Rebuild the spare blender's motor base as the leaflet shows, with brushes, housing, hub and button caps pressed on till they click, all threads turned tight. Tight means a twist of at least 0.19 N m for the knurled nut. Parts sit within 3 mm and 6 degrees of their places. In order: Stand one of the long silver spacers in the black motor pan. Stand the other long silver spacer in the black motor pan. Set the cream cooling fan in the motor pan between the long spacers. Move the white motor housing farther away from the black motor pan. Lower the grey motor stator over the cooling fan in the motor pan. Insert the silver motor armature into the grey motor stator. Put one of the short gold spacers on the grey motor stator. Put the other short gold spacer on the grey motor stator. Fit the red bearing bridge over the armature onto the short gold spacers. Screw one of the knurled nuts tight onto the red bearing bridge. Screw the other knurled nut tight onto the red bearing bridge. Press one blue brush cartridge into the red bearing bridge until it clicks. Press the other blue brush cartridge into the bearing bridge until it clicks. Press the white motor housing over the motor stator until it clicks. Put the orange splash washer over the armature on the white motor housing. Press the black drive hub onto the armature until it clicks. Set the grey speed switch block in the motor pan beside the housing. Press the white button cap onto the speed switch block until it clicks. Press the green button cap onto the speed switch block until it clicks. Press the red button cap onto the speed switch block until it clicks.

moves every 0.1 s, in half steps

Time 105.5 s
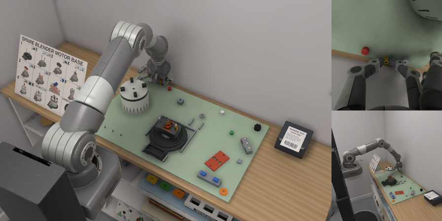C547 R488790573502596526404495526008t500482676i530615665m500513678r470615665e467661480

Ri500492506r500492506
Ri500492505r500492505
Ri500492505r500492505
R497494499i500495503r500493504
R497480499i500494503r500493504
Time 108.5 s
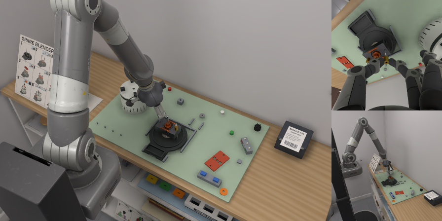C547 R488759493521596515458495591009t500482676i530596675m500514679r470596676e443606445

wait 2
R501500497
R503502497502500499500
R502506499
R500506500
R501506502
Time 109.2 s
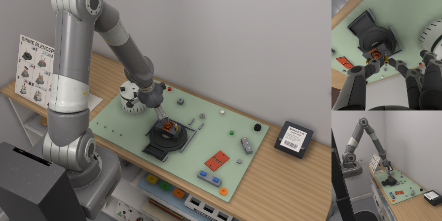C547 R488760493522596516458494591009t500482676i530597675m500514679r470597676e444606445

R500506500
R502506499
R499506498
R500506500
R500504500
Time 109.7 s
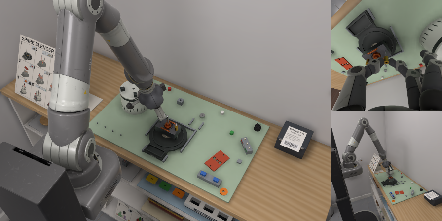C547 R488762493522596516458494591009t500482676i530597675m500514679r470597676e444607446

hold
hold
hold
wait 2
R500518500
R500534500
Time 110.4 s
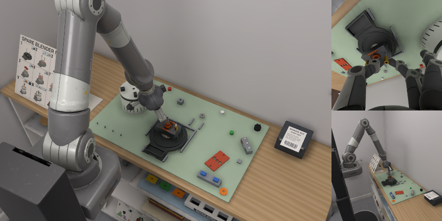C547 R488764493522596516458494591008t500482676i530597675m500514679r470597675e445608448

R500538500
R500534500t500506498m500488495
R500518500t500505499m500490496
hold
Rt500506498m500489495
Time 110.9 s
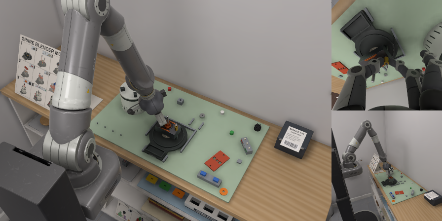C547 R488770493522596516458494591009t500482676i530597675m500514679r470597675e447612453

Rt500506498m500490496
Ri500501500
Rr500501499
hold
hold
R499502498
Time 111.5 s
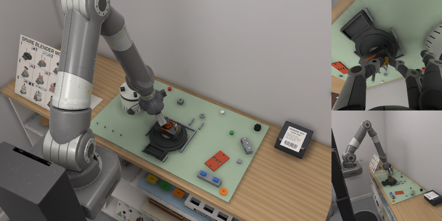C547 R488770493522596516458494591008t500482676i530598675m500513678r470597675e447612453

R499506498
R500506500m500489496
R500500500t500507497i500499501m500486494r500499501
Rt500508497i500498501r500498501
hold
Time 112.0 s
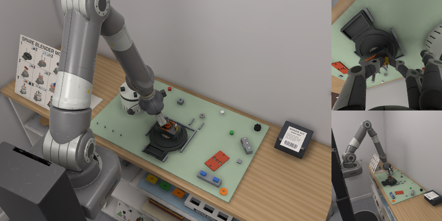C547 R488770493522596516458494591008t500483676i530597676m500514678r470596675e447613453

Ri500498501m500485494r500498501
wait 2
Rt500506498i500498500m500488495r500498501
R500502500t500505499i500499500m500490496r500499500
R500506500i500501499r500501499
Rt500506498m500488495r500502499
R500508500t500507498m500486494r500501500
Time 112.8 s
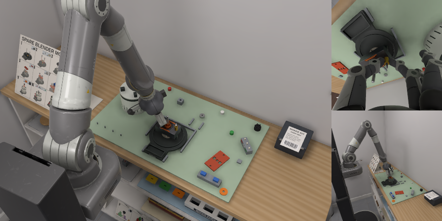C547 R488770493522596516459494591008t500483676i530595676m500514678r470596676e447613453

R500508500501500502500t500508497m500484493
Rt500509497m500482492
Rt500510496i500499501m500480491
Rr500499500
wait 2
R498508501
R498512501
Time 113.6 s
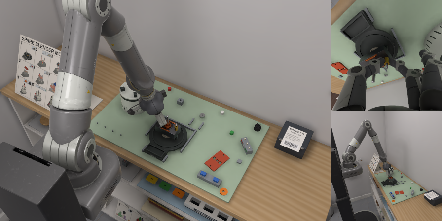C547 R488770493521596516459494591007t500483675i530595677m500514678r470594676e447613453

hold
R498514501
hold
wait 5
R498510501t500506498m500488495
R498508501t500501500m500498500
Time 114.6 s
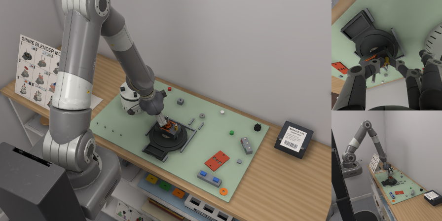C547 R488770493522596516458495591007t500483675i530595677m500514678r470594676e447613453

R498504501t500499500m500501500
R498498501t500497500m500502500
R500486500t500496500m500503499
R500468500t500496500m500504500
R500446500i500506497m500505500r500506498
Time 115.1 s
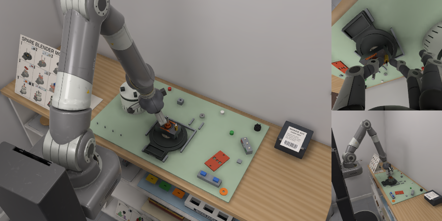C547 R488767493521596516458494591015t500479675i530595677m500518678r470594676e446610450

R499436498i500517491r500515492
R500446500i500520488r500517491
R500466500t500499501i500519487r500516490
R501484502i500514490r500515489
Ri500510492r500512491
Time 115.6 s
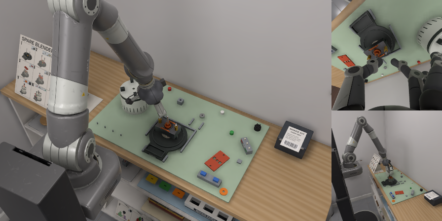C547 R488755493521596516459494591021t500477676i530619662m500521679r470616664e443604440

Rm500500499r500508493
Rr500504496
hold
Rt500490504i500501499m500510504r500503497
Rt500470507m500532507r500503497
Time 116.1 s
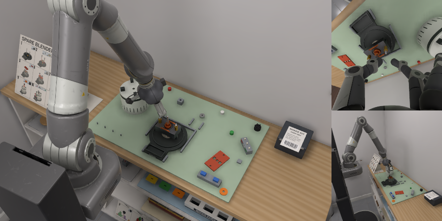C547 R488755493521596516459494591024t500475677i530624657m500523679r470619662e443604440

Rt500444504m500549504r500503497
Rt500444498m500557496
Rt500455492m500541493r500503497
Rt500476493r500503497
Rt500488496
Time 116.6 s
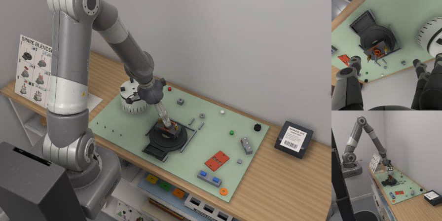C547 R488755493521596516459494591152t500412678i530624657m500588679r470616664e443604440

Rt500495498
R504500499t500502499m500496500r500509492
R514498491499496503500t500511499m500488500
R528496483495494504500t500511499m500488500
R554492467494490507500t500510499m500489499e547498476
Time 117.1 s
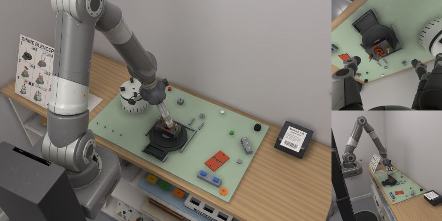C547 R490755491520597516457494590143t500415676i530624657m500582679r470619662e447603439

R576492453495488508500t500508500m500489500e555498471
R592494443493488509500t500508500m500488500e557504475
R600500436493488509500t500507500m500488500e563510479
R604508434493488509500t500507500m500488500e572518482
R606518433493488509500t500507500m500488500
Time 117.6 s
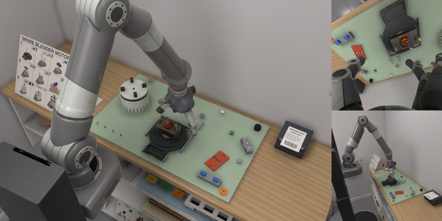C547 R516754475510599510446497584111t500428676i530625657m500562678r470620661e464605432

R604534434490488508500t500508500m500488500
R599548438492488507500t500509500m500488500
R589566446491488505500t500509499m500488494
R578582450493490505500t500509500m500488489
R557592464495492504500t500510500
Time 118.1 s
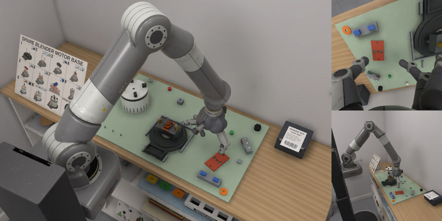C547 R541769459501600503437498578080t500439676i530625657m500542672r470620661e488620431

R538594475494494502500t500510500m500496493
R519580489496496500500t500510499m500497493
R507560495t500511493m500497495
R502540499499498498500t500512487
R500528500t500511488
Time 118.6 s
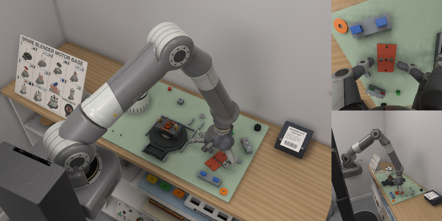C547 R547789455499600500434500575057t500456670i530624657m500536662r470620661e501635434

R501514502t500506499i500498502m500496499r500503497
Rt500499500i500501500m500501500r500504496
R498500501t500501496m500501500
Rt500501499i500498501m500497499r500504497
R500500500t500498500i500499500m500501500r500505495
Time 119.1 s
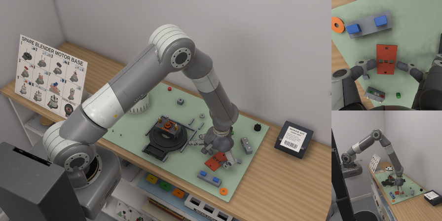C547 R547791455500600500434500575050t500462663i530625657m500535662r470620661e501636435

Rt500500498m500501500
Rt500500497i500505496
Rt500501497i500505496
hold
Ri500503497
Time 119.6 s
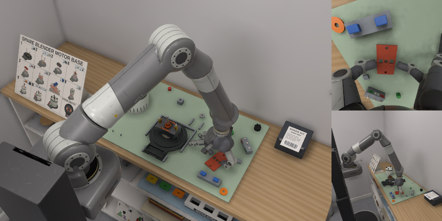C547 R547791455500600500434500575050t500462661i530623659m500535662r470624657e501636435

hold
R500502500
R501506502
R501508502
R500508500e502508506
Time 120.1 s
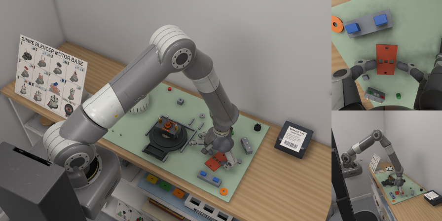C547 R547792455500600500434500575050t500462660i530625657m500535662r470624657e502637435

R500508500e502508506
R500510500e503508503
R500510500e505508502
R500510500e504508500
R500506500e503504501
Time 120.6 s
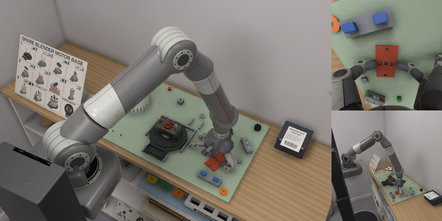C547 R547794455500600500434500575050t500462660i530625657m500536662r470624657e503639436

Re502502499
hold
Rm500500501
Rt500499500
Rm500501501
Rt500499501
hold
Rt500502499m500498499
Rt500505499m500495499
Rt500501499
Rm500499500
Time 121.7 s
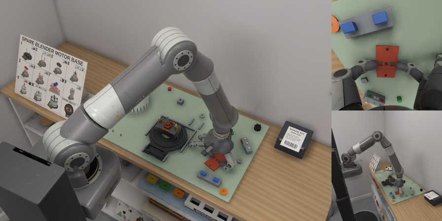C547 R547795455500600500434500575048t500463659i530625657m500534661r470624657e503639436

Rt500502500i500498502m500497499r500498502
Rt500503500i500493506m500496499r500496504
Rt500504499r500494505
Ri500492506r500492506
Ri500493505m500495498r500492506
Rt500504498i500492506r500493505
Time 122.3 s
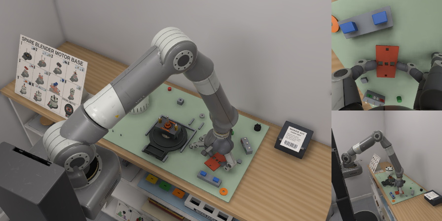C547 R547795455500600500434500575047t500464659i530617663m500533661r470617663e503639436

hold
Ri500492505r500494504
R501498497i500494504r500494504
R501488497
R499466498499504498500i500494504r500495504
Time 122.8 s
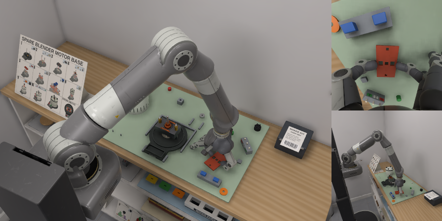C547 R547793455500600500434499575045t500464658i530611667m500533660r470611667e503638435

R494440502500510500500t500504499i500493504m500495498r500495504
R478414515500524500500i500493504m500494498r500493504e444438510
R457398529498538501500t500505498i500492504m500493497r500493504
R437398542498548501500i500492504r500493504
R423408552498552501500i500493504r500493504
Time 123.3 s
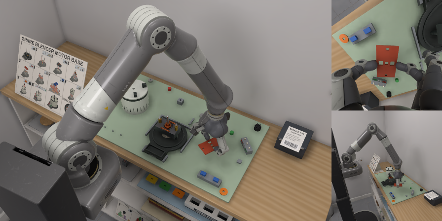C547 R539771461500600501457500590045t500464658i530600673m500533660r470602673e486621437

R412420556499556503500r500494503
R405430560499558503500
R402440564498560501500
R399452567498562501500i500498501m500493498r500498501
R402472564499564503500
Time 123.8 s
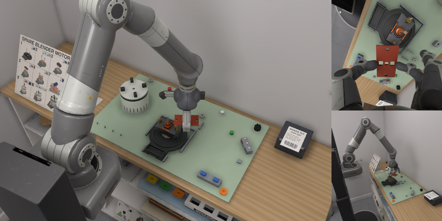C547 R513752477501600500512499599045t500464658i530596676m500533660r470596676e458608442

R411492558499562503500
R433516544501552502500
R458534526500538500500
R481534511500522500500
R495524504501508502500
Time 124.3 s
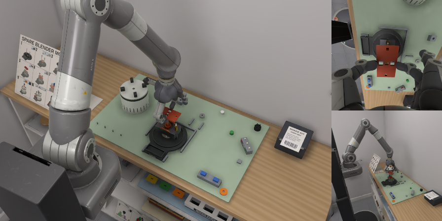C547 R497757487500600500552500585045t500465658i530595676m500533660r470595676e448610450

R500512500
hold
R500500500
hold
hold
hold
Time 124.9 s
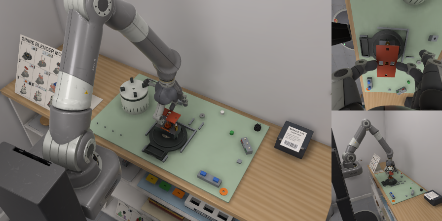C547 R497758488500600500553500585045t500465658i530595676m500533660r470595676e449611450

hold
hold
R500500500503502497500
R500502500504502494500
R499504498
R499504498
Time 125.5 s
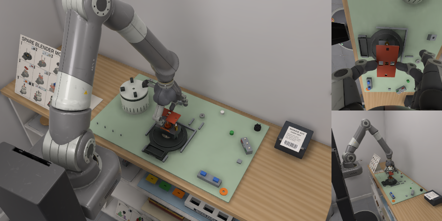C547 R497759488502600502553497585045t500465658i530595676m500533660r470595676e449610450

R502506499
R500506500
R500508500
R500510500
R500510500
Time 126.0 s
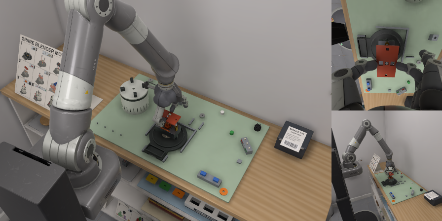C547 R497761488502600502553497585045t500465658i530595676m500533660r470595676e450612451

R500510500
R500510500
R500510500
R500510500e499508509
R499510498
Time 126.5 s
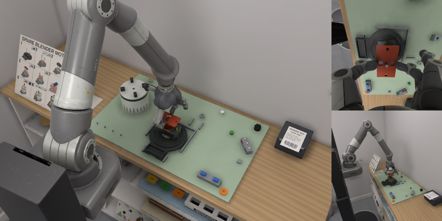C547 R497764488502600502553497585045t500465658i530595676m500533660r470595676e450613453

R500510500
R500510500
R500510500
R500510500
R500510500
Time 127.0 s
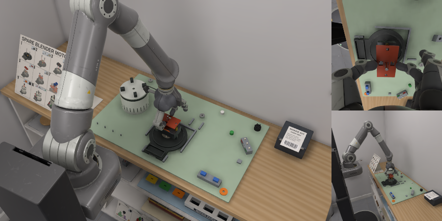C547 R497767488502600502553497585045t500465658i530595676m500533660r470595676e451615454

R500510500
R500510500
R500510500
R500510500
R500508500
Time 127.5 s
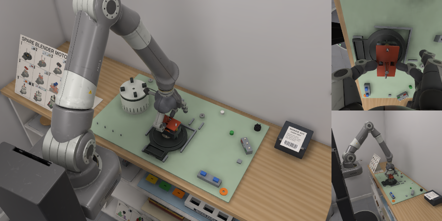C547 R497769488502600502553497585045t500465658i530595676m500533660r470595676e453616456

R500500500
hold
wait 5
R500502500
R500506500
hold
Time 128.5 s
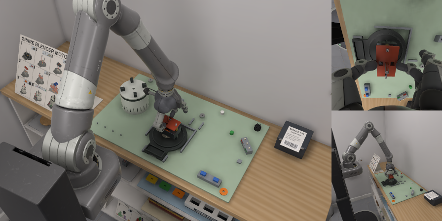C547 R497769488502600502553497585045t500465657i530595676m500533660r470595676e453616456

hold
hold
R500506500
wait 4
R500510500
R500512500
hold
Rt500504500m500492497
hold
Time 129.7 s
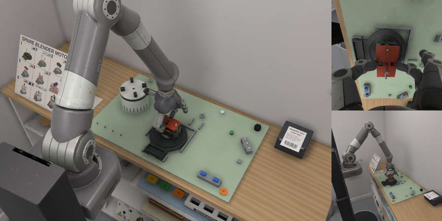C547 R497770488502600502553497585046t500464657i530595676m500533659r470595676e453617456

hold
hold
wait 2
R500510500
R500512500
R500514500
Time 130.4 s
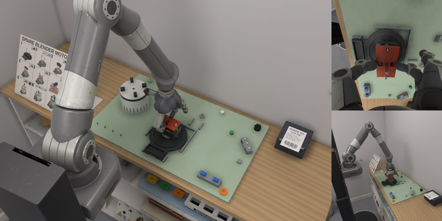C547 R497770488502600502553497585046t500464657i530595676m500533658r470595676e453617456

R500516500
hold
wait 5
R500510500t500503500m500496500
R500508500t500501500m500499500
R500504500t500498500m500501502
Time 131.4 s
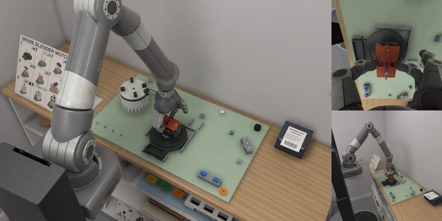C547 R497770488502600502553497585046t500464656i530595676m500533657r470595676e453617456

R500500500t500497502m500503505
R500494500t500496504m500504508
R500490500
R499486498t500497505i500507497m500501502r500507497
R499488498t500499504i500517491r500517491
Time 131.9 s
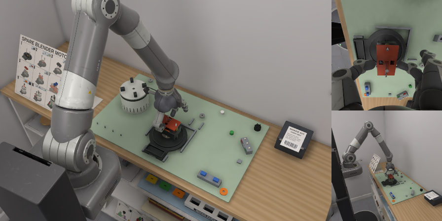C547 R497768488502600502553497585055t500459661i530596676m500537665r470596676e452616455

R500492500i500521487m500501500r500517490
Ri500518487m500501501r500515490
Ri500513489r500512491
Ri500509493r500511491
R500502500r500508493
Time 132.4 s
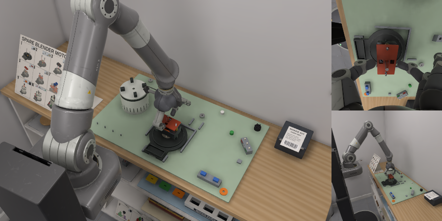C547 R497767488502600502553497585056t500459664i530622659m500538666r470619661e452615455

R500506500i500503498
R501508502r500503498
R501510502
R501510502
hold
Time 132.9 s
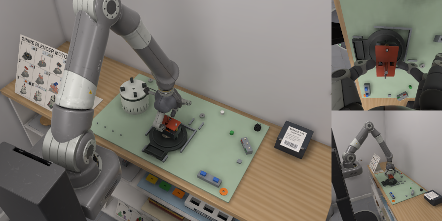C547 R497769488502600502553497585056t500459663i530624657m500538666r470625657e453616456

hold
hold
Rt500505494m500495494
hold
Rt500504497m500496496
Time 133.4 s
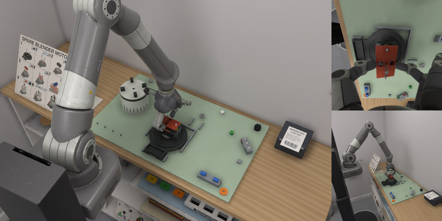C547 R497769488502600502553497585048t500462659i530624657m500533660r470625657e453617456

Rt500498503m500496499
Rm500495500
Rm500495500
Rm500495500
Rm500495500
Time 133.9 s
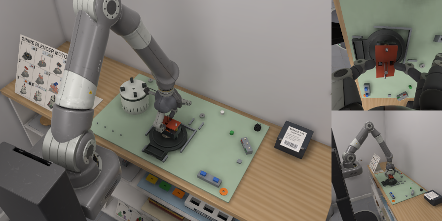C547 R497769488502600502553497585044t500459663i530624657m500527660r470625657e453616456

Rm500495500
Rm500495500
Rm500495500
Rm500495500
Rm500495500
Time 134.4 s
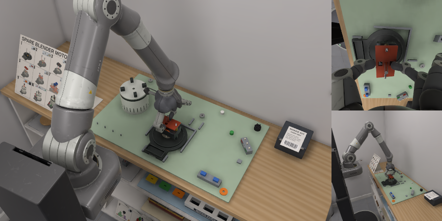C547 R497769488502600502553497585037t500460663i530624657m500520660r470625657e453617456

Rm500495500
Rm500495500
Rm500495500
Rm500495500
Rt500504496m500499499
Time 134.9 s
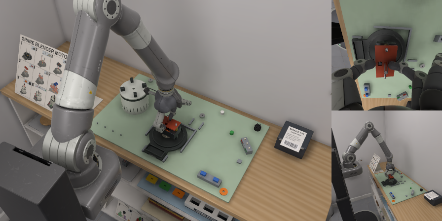C547 R497769488502600502553497585032t500459663i530624657m500514661r470625657e453617456

Rt500507495i500498501m500496497r500498502
Rt500508495i500494505m500494495r500493506
Ri500491508m500492495r500492507
Ri500492506m500491495r500492507
Ri500494504r500492506
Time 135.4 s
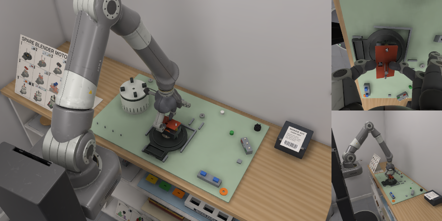C547 R497769488502600502553497585030t500462660i530613667m500515660r470616664e453617456

Ri500495504r500492506
Ri500493504r500493505
Rt500503499i500498502m500495497r500499501
Rt500501500i500503498m500499500r500504497
Rt500498503m500502500
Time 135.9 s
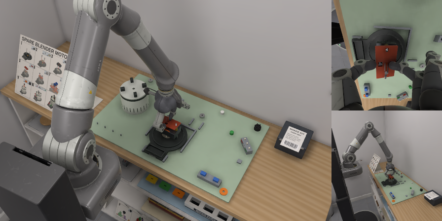C547 R497769488502600502553497585030t500462660i530609670m500515661r470612668e453617456

Rt500498504m500503500
Rt500496507i500501499m500505500
Rt500492511i500504497m500512500r500505496
Rt500490512i500508493m500521507
Rt500495508i500510492
